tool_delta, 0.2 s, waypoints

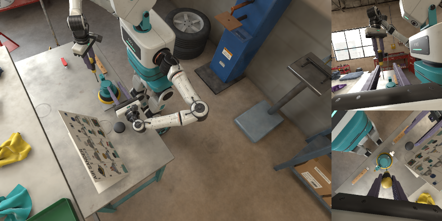R -327 866 719, 0 100 0, -31 0 -95, 33. L -196 896 600, -56 -6 83, 83 0 56, 48. Base. Camera 1203, 7 88 46, 100 -8 0

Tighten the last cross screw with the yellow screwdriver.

R507499498500500464467 L500500500 B500500500
